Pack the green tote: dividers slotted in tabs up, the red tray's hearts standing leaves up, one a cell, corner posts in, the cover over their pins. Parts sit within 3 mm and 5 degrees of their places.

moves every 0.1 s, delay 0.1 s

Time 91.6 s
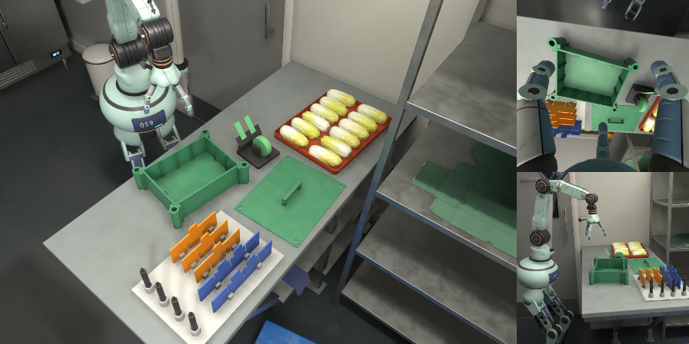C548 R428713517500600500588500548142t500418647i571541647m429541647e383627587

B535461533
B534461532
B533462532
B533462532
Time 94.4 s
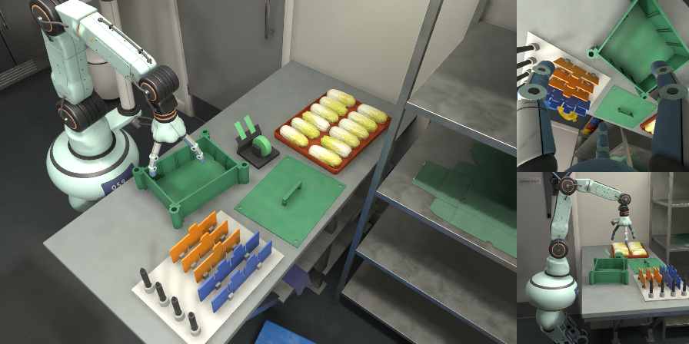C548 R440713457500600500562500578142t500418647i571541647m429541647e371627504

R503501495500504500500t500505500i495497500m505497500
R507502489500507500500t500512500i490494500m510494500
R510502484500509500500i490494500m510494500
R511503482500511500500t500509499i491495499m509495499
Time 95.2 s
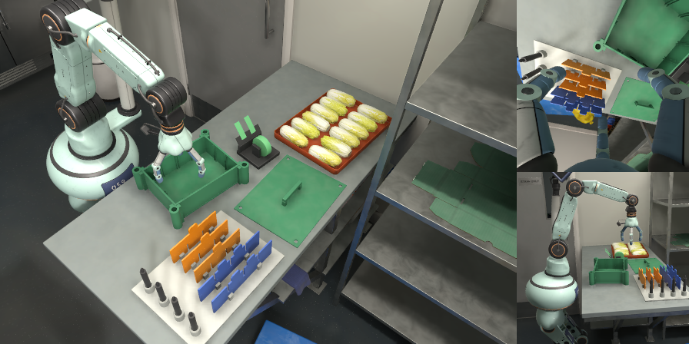C548 R446715446499600501579500561111t500434647i554531647m446531647e379631497

R511505481499513499500t500508500i490494500m510494500
R511505481500513500500t500508500i490494500m510494500
R512506481500512500500t500508500i490494500m510494500
R512507481500512500500t500508500i490494500m510494500
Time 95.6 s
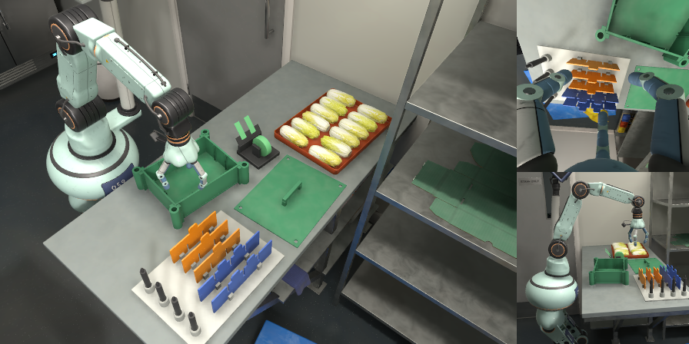C548 R451717438500600501589500545086t500444647i542524647m458524647e385634491

R511507482499512500500t500509500i489494500m511494500
R511507481499513500500t500511500i489494500m511494500
R511507481500513499500t500512500i489494500m511494500
R511508481500513499500t500512500i489494500m511494500
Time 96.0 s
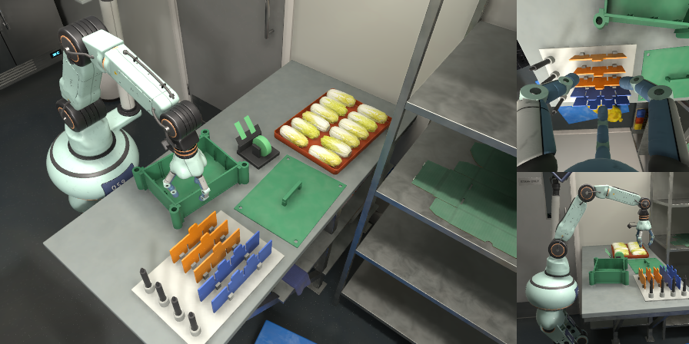C548 R455720431499600500595500530064t500453647i531518647m469518647e392639485

R511508482499513500500t500512500i495497500m505497500
R511509482499513500500t500512500i495497500m505497500
R511509482500512500500t500512500
R511509481500513500500t500503499i493496498m507496498
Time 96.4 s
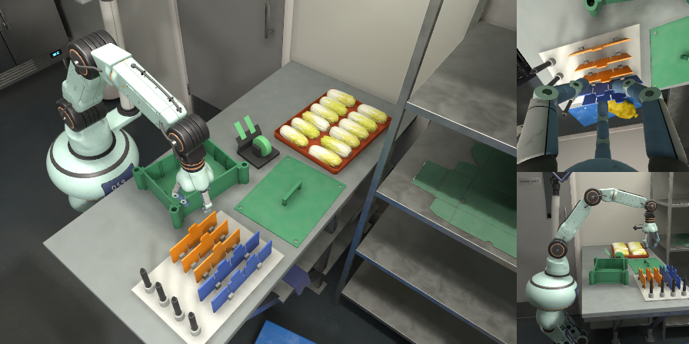C548 R461724422500600500600500508036t500470647i521512647m479512647e397645479

R511510481500513499500t500511495i482490491m518490491
R510511483500512499500t500504499i495497498m505497498
R510511483499513500500t500512496i490494494m510494494
R510511483499513500500t500498503i510505505m490505505
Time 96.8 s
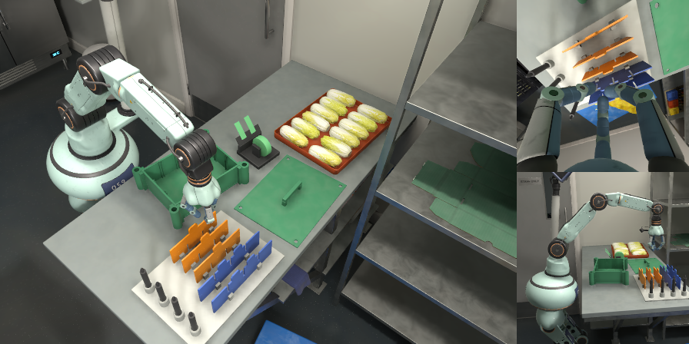C548 R466728414500600501599500489010t500481644i508505642m492505642e403652472

R510512484500512500500i509505504m491505504
R510514484500513500500
R509515485500513499500
R508516485499513499500
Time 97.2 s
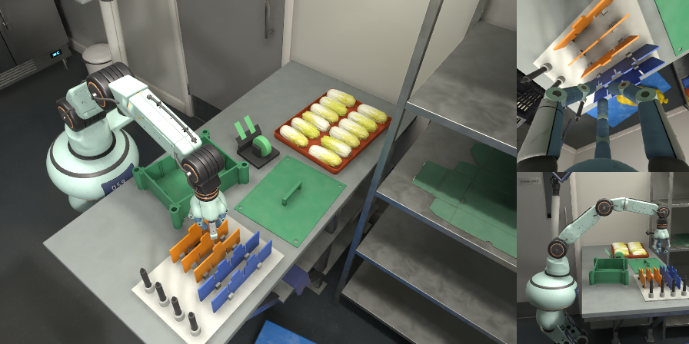C548 R470733407499600500595501470023t500479647i516509646m484509646e408661466

R508517486499513500500
R508518488500512500500
R507519490500512500500
R505520492500512500500
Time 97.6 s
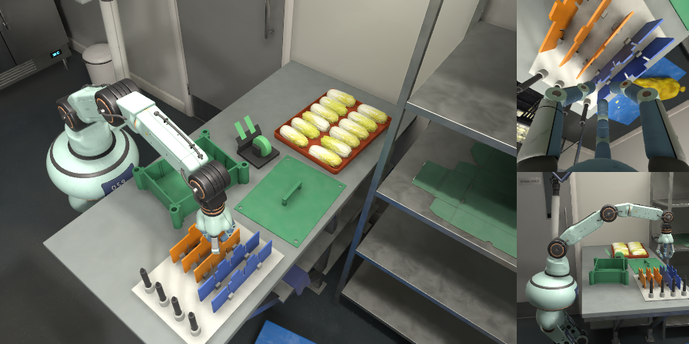C548 R473741401500600500588500452026t500479647i518510646m482510646e411670461

R503520494499512499500
R502519496499510499500
R501517498500507500500
R501512499500504500500
